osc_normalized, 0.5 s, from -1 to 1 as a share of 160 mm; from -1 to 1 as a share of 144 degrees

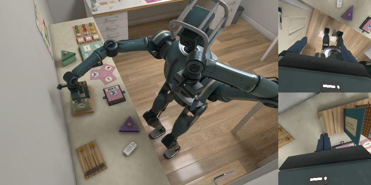R 632 -277 149, 0 0 -100, -33 -94 0, 1. L 279 215 481, 0 0 -100, 0 -100 0, 110. Base. Camera 703 493 1114, -35 -50 -79, -83 55 2

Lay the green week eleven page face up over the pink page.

[-0.056, -0.022, 0.381, 0.014, -0.002, 0.000, 1.00, 0.000, 0.000, 0.000, 0.000, 0.000, 0.000, -1.00, 0.000, 0.000, 0.000]
